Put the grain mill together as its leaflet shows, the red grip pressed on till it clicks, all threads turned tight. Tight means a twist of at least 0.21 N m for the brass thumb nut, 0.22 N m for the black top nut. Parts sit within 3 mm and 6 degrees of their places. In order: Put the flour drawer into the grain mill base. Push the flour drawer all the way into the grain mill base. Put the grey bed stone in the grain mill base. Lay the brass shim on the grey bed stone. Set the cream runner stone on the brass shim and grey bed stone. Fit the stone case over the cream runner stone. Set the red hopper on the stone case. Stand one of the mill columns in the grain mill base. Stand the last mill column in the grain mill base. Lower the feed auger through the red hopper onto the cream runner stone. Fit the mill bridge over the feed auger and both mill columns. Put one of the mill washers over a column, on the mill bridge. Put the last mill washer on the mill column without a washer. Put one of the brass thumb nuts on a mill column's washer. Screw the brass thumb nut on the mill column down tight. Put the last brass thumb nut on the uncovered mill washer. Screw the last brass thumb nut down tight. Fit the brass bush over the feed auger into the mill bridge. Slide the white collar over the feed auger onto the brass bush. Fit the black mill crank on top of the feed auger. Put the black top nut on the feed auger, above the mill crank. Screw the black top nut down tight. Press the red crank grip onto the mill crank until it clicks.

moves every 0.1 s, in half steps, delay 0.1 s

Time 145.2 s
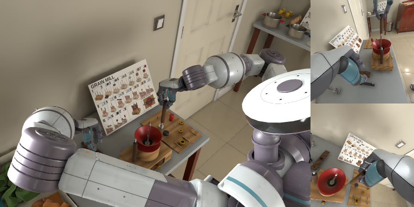C541 R533725510500600502445498583008t522544653i533573654m509571654e649681543 L459751465529595492473500404024t521465653i530420655m506420654e450637354

hold
R498502502
R500506500
R500508500
R500512500t502515496i498490497m500494498
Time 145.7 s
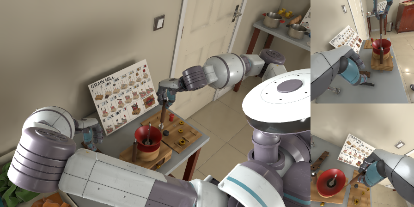C541 R533725510498600503445496583007t522544653i533573654m509571654e649681543 L459751465529595492473500404024t521465653i530420655m506420654e450637354

R500500500t502517494i498488496m500493497
Rt502518494i498489496
hold
hold
hold
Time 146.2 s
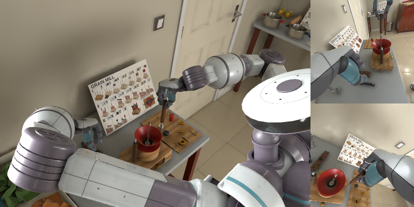C541 R533725510499600503445497583007t522544653i534573654m509571654e649681543 L459751465529595492473500404024t521465653i530420655m506420654e450637354

hold
R500498500t501513496i498492497m500496498
R500496502
hold
hold
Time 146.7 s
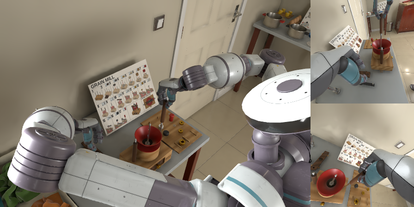C541 R533724510499600503445497583008t522544653i533573654m509571654e649681543 L459751465529595492473500404024t521465653i530420655m506420654e450637354

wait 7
R498502498502500502500
R498506498
R500508498502500500500
R500508500
R500512500t502515496i498490497m500494498
